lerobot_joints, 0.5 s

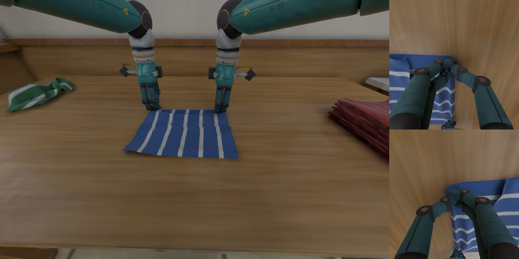R joints 81 21 -75 44 -97 77 43, 583 -85 820, 1 1 -100, -100 7 -1, 0, tips 0 -1 143, 12 0 144, -12 4 147. L joints 83 23 -81 35 -88 75 22, 605 139 819, 0 0 -100, 100 -10 0, 0, tips 0 1 144, 12 -9 147, -12 0 145. Torso joints 488. Base. Head 0 40. Camera 192 0 1055, 77 0 -64, 0 -100 0
{"right_j1.pos": 81.2, "right_j2.pos": 21.5, "right_j3.pos": -74.5, "right_j4.pos": 44.4, "right_j5.pos": -97.1, "right_j6.pos": 77.4, "right_j7.pos": 42.7, "right_grip.pos": 0, "right_thumb_x.pos": 0.0, "right_thumb_y.pos": -1.3, "right_thumb_z.pos": 143.1, "right_index_x.pos": 11.5, "right_index_y.pos": -0.1, "right_index_z.pos": 144.1, "right_middle_x.pos": -11.5, "right_middle_y.pos": 4.5, "right_middle_z.pos": 147.5, "left_j1.pos": 83.1, "left_j2.pos": 22.7, "left_j3.pos": -80.9, "left_j4.pos": 34.7, "left_j5.pos": -88.3, "left_j6.pos": 75.3, "left_j7.pos": 22.4, "left_grip.pos": 0, "left_thumb_x.pos": 0.0, "left_thumb_y.pos": 1.3, "left_thumb_z.pos": 144.4, "left_index_x.pos": 11.5, "left_index_y.pos": -8.9, "left_index_z.pos": 146.7, "left_middle_x.pos": -11.5, "left_middle_y.pos": -0.3, "left_middle_z.pos": 145.0, "t1.pos": 487.9, "forward.pos": 0.0, "left.pos": 0.0, "turn_left.pos": 0.0, "pan.pos": 0.0, "tilt.pos": 40.1}

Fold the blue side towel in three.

{"right_j1.pos": 81.4, "right_j2.pos": 22.2, "right_j3.pos": -74.6, "right_j4.pos": 45.8, "right_j5.pos": -97.1, "right_j6.pos": 77.8, "right_j7.pos": 43.5, "right_grip.pos": 0, "right_thumb_x.pos": 0.0, "right_thumb_y.pos": 20.1, "right_thumb_z.pos": 129.3, "right_index_x.pos": 11.5, "right_index_y.pos": -15.5, "right_index_z.pos": 135.0, "right_middle_x.pos": -11.5, "right_middle_y.pos": -18.6, "right_middle_z.pos": 134.4, "left_j1.pos": 83.3, "left_j2.pos": 23.9, "left_j3.pos": -80.9, "left_j4.pos": 36.9, "left_j5.pos": -88.4, "left_j6.pos": 75.4, "left_j7.pos": 23.5, "left_grip.pos": 0, "left_thumb_x.pos": 0.0, "left_thumb_y.pos": -23.2, "left_thumb_z.pos": 127.7, "left_index_x.pos": 11.5, "left_index_y.pos": 14.0, "left_index_z.pos": 135.3, "left_middle_x.pos": -11.5, "left_middle_y.pos": 16.9, "left_middle_z.pos": 134.6, "t1.pos": 487.6, "forward.pos": 0.0, "left.pos": 0.1, "turn_left.pos": 0.0, "pan.pos": 0.0, "tilt.pos": 40.0}
